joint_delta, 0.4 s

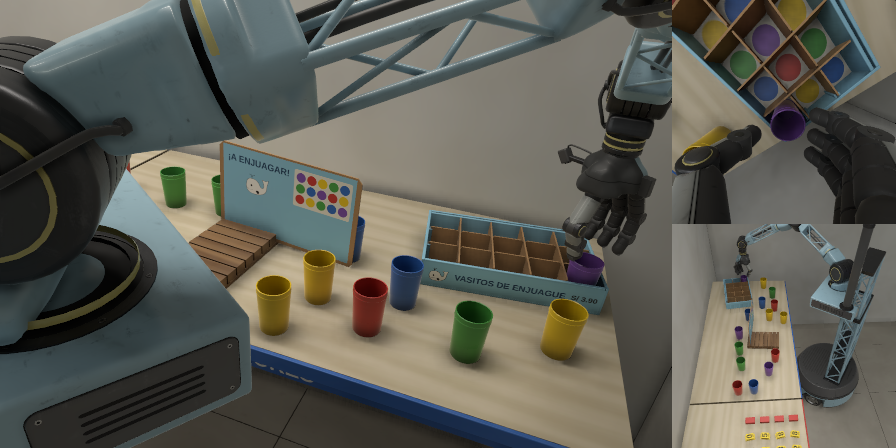R joints 26 67 46 72 129 -59 -150, 898 -25 133, 4 0 -100, 100 -6 4, 62, tips 0 -43 175, 30 41 178, 0 42 178, -30 41 178. Torso joints 627. Base. Camera 47 -386 584, 53 70 -49, 82 -58 5

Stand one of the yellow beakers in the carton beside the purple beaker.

R571417526699513603564506t500497501i500502500m500502500r500503500 B500500500
